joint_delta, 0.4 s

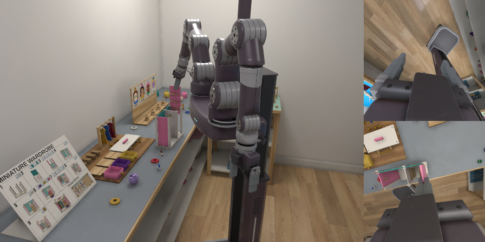R joints 88 36 16 88 26 34 -80, 130 -660 349, 25 -14 -96, -48 -88 0, 3. L joints 95 -2 54 126 1 3 -77, 43 374 289, 0 -1 -100, 33 -94 1, 94. Torso joints 929. Base. Camera 388 1180 867, -15 -91 -38, -99 16 -1

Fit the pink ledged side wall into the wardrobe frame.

R502582547452575432416497 L500500500500500500500500 B500500500
